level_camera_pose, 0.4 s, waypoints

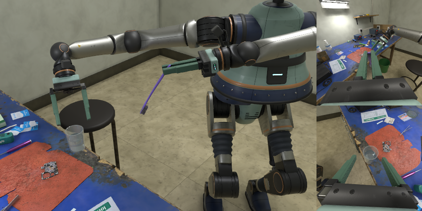R -273 550 829, 23 70 -68, -95 0 -32, 80. L 18 382 820, -98 16 -8, -8 -1 100, 10. Camera 638, -1 52 85, 100 2 0
R432638457523570432405500468080 L504595455402516492492499600010

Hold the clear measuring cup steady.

R433646449523570432405500468080 L504597455402516492492499600000
